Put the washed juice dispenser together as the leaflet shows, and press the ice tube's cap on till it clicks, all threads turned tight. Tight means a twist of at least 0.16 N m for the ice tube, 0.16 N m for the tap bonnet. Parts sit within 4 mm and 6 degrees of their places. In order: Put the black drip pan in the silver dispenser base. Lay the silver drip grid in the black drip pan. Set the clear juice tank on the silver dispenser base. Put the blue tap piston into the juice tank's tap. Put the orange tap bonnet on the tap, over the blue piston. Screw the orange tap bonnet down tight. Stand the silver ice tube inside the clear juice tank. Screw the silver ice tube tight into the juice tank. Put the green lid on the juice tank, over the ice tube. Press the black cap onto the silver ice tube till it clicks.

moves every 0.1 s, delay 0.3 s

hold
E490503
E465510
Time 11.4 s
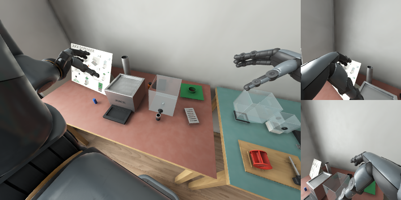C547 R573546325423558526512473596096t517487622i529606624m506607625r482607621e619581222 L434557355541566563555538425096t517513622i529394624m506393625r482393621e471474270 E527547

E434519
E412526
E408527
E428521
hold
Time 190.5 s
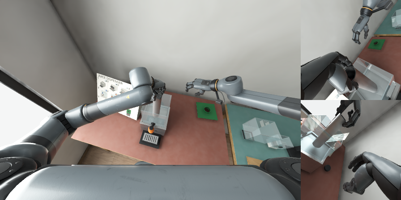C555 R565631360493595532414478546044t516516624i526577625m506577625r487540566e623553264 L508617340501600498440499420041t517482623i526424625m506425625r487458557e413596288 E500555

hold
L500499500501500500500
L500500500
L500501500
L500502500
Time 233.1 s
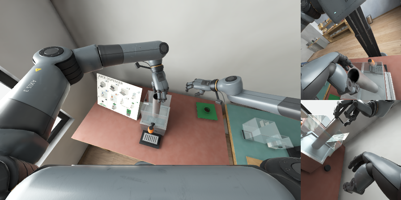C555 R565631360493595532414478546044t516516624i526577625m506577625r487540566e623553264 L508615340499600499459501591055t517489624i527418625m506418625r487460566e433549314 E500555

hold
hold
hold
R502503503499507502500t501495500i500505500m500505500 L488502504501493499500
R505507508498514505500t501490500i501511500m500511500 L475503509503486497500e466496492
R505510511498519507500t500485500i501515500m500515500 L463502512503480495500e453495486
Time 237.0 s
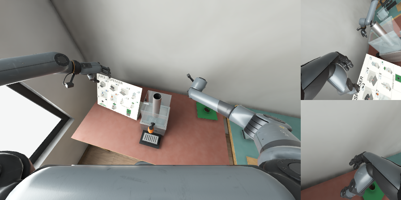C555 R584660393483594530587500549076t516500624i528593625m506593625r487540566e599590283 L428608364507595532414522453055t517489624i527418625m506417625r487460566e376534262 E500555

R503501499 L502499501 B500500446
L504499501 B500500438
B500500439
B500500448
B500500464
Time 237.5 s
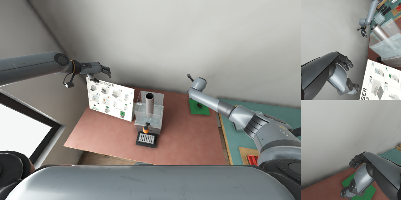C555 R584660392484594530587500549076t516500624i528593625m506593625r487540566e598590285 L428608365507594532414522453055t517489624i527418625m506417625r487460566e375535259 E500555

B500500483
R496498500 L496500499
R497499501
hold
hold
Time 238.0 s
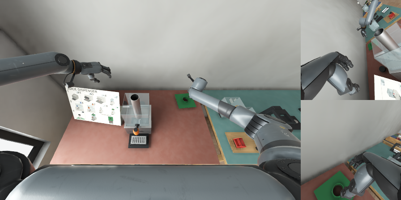C555 R584660392483594530587500549076t516500624i528593625m506593625r487540566e599590283 L428608365507595532414522453055t517489624i527418625m506417625r487460566e375535262 E500555

hold
hold
hold
hold
R500501500 L500501500
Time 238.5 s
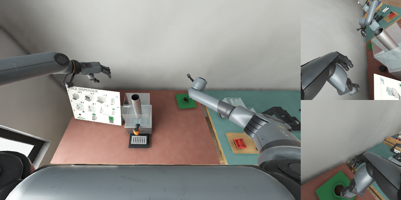C555 R584660393483594530587500549076t516500624i528593625m506593625r487540566e599590283 L428608365507595532414522453055t517489624i527418625m506417625r487460566e376534262 E500555

R500506500e500506500 L500505500e500506500
R500513500e500513500 L500513500e500513500
R500520500e500519500 L500520500e500519500
R500525500e498523500 L500525500e500523501
R500525500e498523500 L500525500e500522501
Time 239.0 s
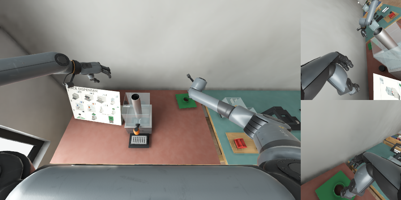C555 R584660393483594530587500549076t516500624i528593625m506593625r487540566e599589283 L428608365507595532414522453055t517489624i527418625m506417625r487460566e376534262 E500555

R500522500e499521500 L500522500e500521501
R500518500e500519500 L500518500e500520500
R500518500e500519500 L500518499e500519500
R499518500e500519500 L499518499e500518499
R499518500e500519500 L499518500e500519499
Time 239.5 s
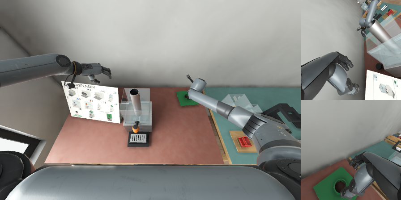C555 R584662393483594530587500549076t516500624i528593625m506593625r487540566e598591283 L428610365507595532414522453055t517489624i527418625m506417625r487460566e376535263 E500555

R499514500e502517500 L500515500e500518499
R500507500e503511500 L500508500e500511498
hold
hold
hold
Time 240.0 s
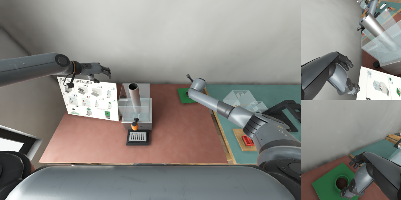C555 R584660393483594530587500549076t516500624i528593625m506593625r487540566e598590283 L428608364507595532414522453055t517489624i527418625m506417625r487460566e376534262 E500555

hold
R502509500
R503516500
R503518500 L501500500
R502515500
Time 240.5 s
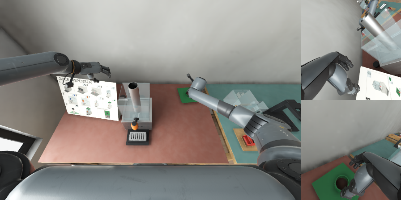C555 R584660393483594530587500549076t516500624i528593625m506593625r487540566e599590283 L428608365507595532414522453055t517489624i527418625m506417625r487460566e376534262 E500555

R501509500
hold
R500500500
hold
hold
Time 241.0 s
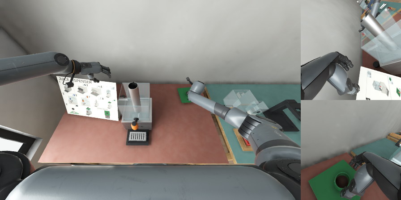C555 R585667393483594530587500549076t516500624i528593625m506593625r487540566e596593283 L428608365507595532414522453055t517489624i527418625m506417625r487460566e376534262 E500555

hold
hold
hold
R499500500
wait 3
R497509504t500504500i500497500m500496500
R495518508
R493521509i500497500
R495521506t500504500i500499500 L499500500
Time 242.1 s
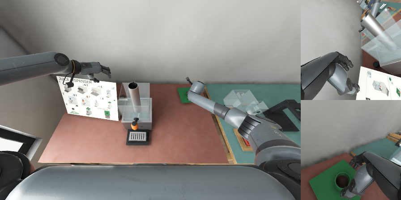C555 R585667393483594530587500549076t516500624i528593625m506593625r487540566e595593284 L428608365507595532414522453055t517489624i527418625m506417625r487460566e376534262 E500555

R498518503t500501500
R500514500t500503500m500498499
R501508499t500499500i500499500m500500499 L501499500
L501500500
R500503499
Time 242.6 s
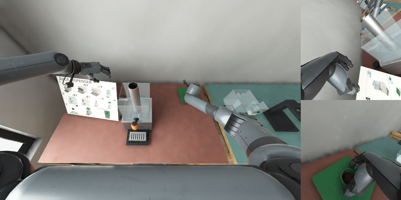C555 R582678396483594530587500549068t517505624i527590625m506589625r487540566e585597288 L428608364507595532414522453055t517489624i527418625m506417625r487460566e376534262 E500555

Rm500500501
Rt500503500i500499500m500497501
Rt500505500i500497500m500495501
Ri500497500
Rt500504500i500497500m500495500
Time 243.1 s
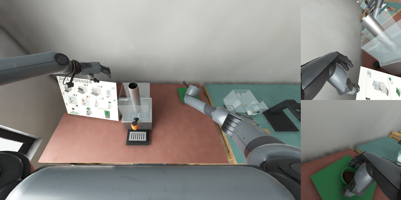C555 R582679397484594530587500549068t516505624i527589625m506589624r487540566e584598289 L428608365507595532414522453055t517489624i527418625m506417625r487460566e376534262 E500555

R499503499t500499500i500496500m500495500
Rt500499500m500495500
Ri500496500
Ri500496500m500495501
Ri500496500
Ri500495500m500495500
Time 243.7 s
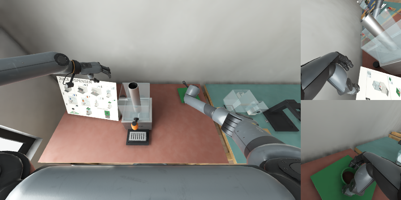C555 R582679397484594530587499549060t516508624i527584625m506585624r487540566e583598289 L428608365507595532414522453055t517489624i527418625m506417625r487460566e376534262 E500555

Ri500499500m500495500
Rm500495500
Rm500495500
Rm500495500 L500500500
Rt501506500i500497499m500498500
Rt501516499i499492499m500494499r500500498
Rt502524498i499488499m500490498r500500497
Rt501525497i499488498m500489497r500500497
Rt501526497i499486498m500487498r500500497
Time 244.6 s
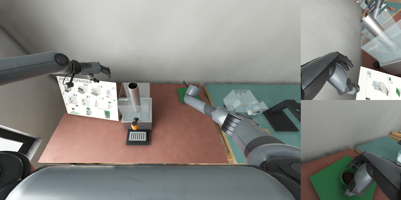C555 R582679397484594530587499549056t516507624i526579625m506579624r487540566e583598289 L428608364507595532414522453055t517489624i527418625m506417625r487460566e376534262 E500555

Rr500500497 L501500501
Rr500500497
R500503499r500500497
hold
R500501498m500488497r500501498
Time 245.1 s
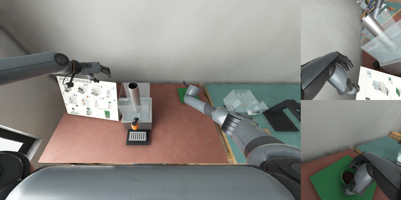C555 R582679397484594530587500549052t516509624i526578625m506579624r487540562e583598289 L428608365507595532414522453055t517489624i527418625m506417625r487460566e376534262 E500555

R500489498e513494497
R499475498500499501500e523489495
R492462496500496500500t503526496i499487498r500501498
R483455491500493500500
R473453486500490500500
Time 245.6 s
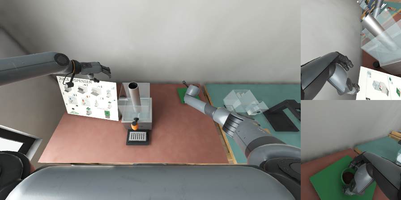C555 R582678396484594530587500549052t515509624i526577625m506578624r487541558e586597288 L428608365507595532414522453055t517489624i527418625m506417625r487460566e376534262 E500555

R467454483500487500500e527483488
R465454482500486500500e524481491
R465454483500486500500e519481493
R465454483499486501500e515482495
R465453482499486501500e513482497
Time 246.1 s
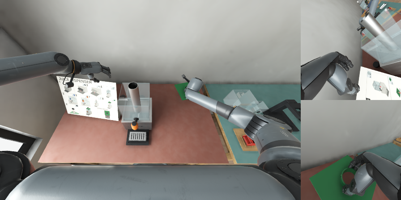C555 R571655391479594528579499561052t516509624i526577625m506579624r487542556e601589282 L428608365507595532414522453055t517489624i527418625m506417625r487460566e376534262 E500555

R464453482500486500500e511482500
R464454482500485500500
R464454482500485500500
R465453483500486500500
R465454483499486500500
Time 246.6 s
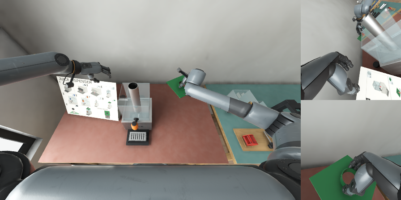C555 R552630380473594522561499579052t516509624i526577625m506579624r487542556e609580280 L428608365507595532414522453055t517489624i527418625m506417625r487460566e376534262 E500555

R464453483500486500500e499483511
R464453482500486500500t504525496r500501500e499480512
R465454482500486500500
R464455482500486501500
R463457482499485501500
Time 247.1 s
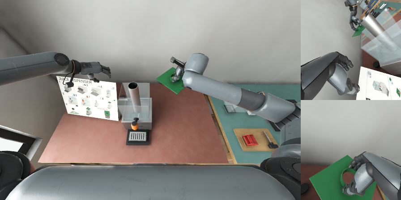C555 R535608371469594515540499591052t516509624i526577625m506579624r487542556e610571283 L428608365507595532414522453055t517489624i527418625m506417625r487460566e376534262 E500555

R461459480499484500500
R458465479500484500500 L499500500
R453473477500482500500
R451482476500481500500e478493521
R450494475500480500500e477498519
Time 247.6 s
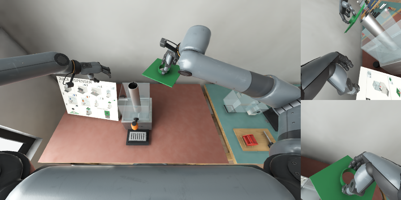C555 R513581359466594504511499599052t517509623i526577625m506578624r486543556e605563292 L428608365507595532414522453055t517489624i527418625m506417625r487460566e376534262 E500555

R450505475500480500500e476504517
R456514477500483501500 L501500500
R465518482500487501500
R479521489500492501500
R493520496500497501500
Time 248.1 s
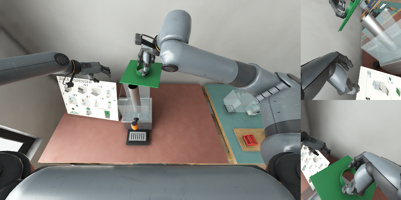C555 R486575345468594492475499597052t517509623i526577625m506578624r486543556e592562303 L428608365507595532414522453055t517489624i527418625m506417625r487460566e376534262 E500555

R500513499500499500500
R501504499 L501499499
hold
hold
hold
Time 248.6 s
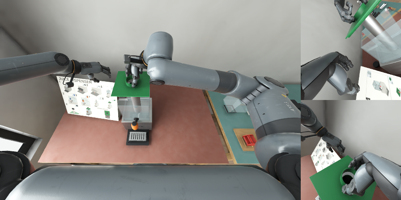C555 R476585339469594488462499592052t517509623i526577625m506578624r486543556e587567305 L428608365507595532414522453055t517489624i527418625m506417625r487460566e376534262 E500555

hold
L500500500
Rt501525497
hold
hold
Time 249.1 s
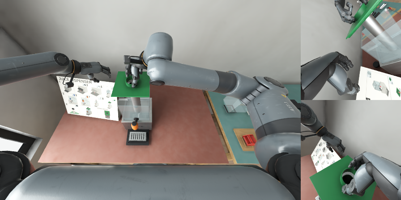C555 R476585339469594488462499592052t517509623i526577625m506578624r486543556e587567305 L428608364507595532414522453055t517489624i527418625m506417625r487460566e376534262 E500555

R501500500
R502501499501500501500
R502502498
R501503499501500500500
R500505500
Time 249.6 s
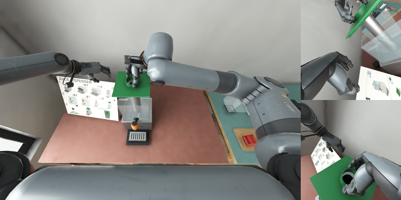C555 R476585339469594488462499593052t515509623i526577625m506578624r486543556e587567305 L428608365507595532414522453055t517489624i527418625m506417625r487460566e376534262 E500555

R500506500t504526497
R500505500
R500505500
R501505499
R501505499
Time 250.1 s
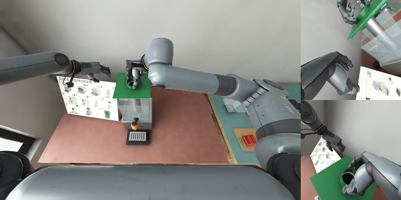C555 R476587339468594489462498592052t516509624i526577625m506578624r486543556e588569304 L428608365507595532414522453055t517489624i527418625m506417625r487460566e376534262 E500555

R501505500
R500505500
R500505500
R500505500
R500505500
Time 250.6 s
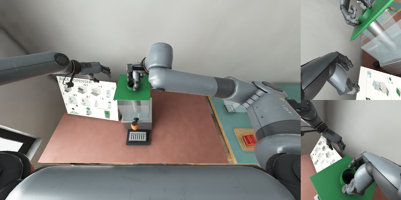C555 R476590339468594489462497592052t517509624i526577625m506578624r486543556e589570303 L428608365507595532414522453055t517489624i527418625m506417625r487460566e376534262 E500555

R500505499
R500505499
R500505499
R501505500
R501505500
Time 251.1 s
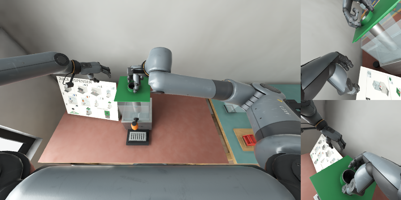C555 R476594339468594489462498592052t517509624i526577625m506578624r486543556e589572302 L428608365507595532414522453055t517489624i527418625m506417625r487460566e376534262 E500555

R500505500
R500505499
R500505499
R500505500
R500505500
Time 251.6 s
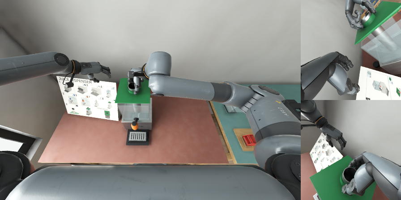C555 R476597339468594489462498592052t517509624i526577625m506578624r486543556e589574302 L428608365507595532414522453055t517489624i527418625m506417625r487460566e376534262 E500555

R500505500
R500505499t501526496
R500505499e502500499
R500505500e500499500
R501504500
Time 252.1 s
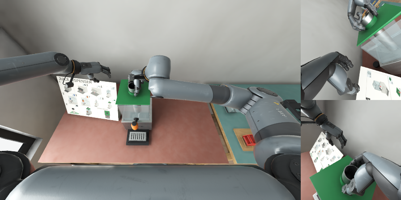C555 R476600339468594489462498592052t517509624i526577625m506578624r486543556e589575301 L428608365507595532414522453055t517489624i527418625m506417625r487460566e376534262 E500555

R501505500
R501506500
R501505500
R501503500
R501502500
